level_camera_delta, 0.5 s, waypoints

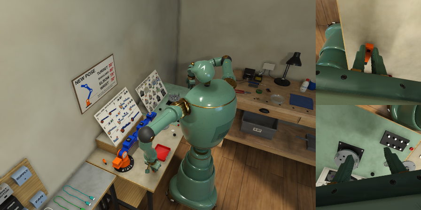R 292 1106 1648, -1 100 0, 14 0 -99, 65. L -38 1320 917, 10 99 13, -82 1 57, 14. Base. Camera 1354, -1 62 79, 100 1 0

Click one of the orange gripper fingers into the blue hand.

R500500500 L500416501500500500486 B500500500
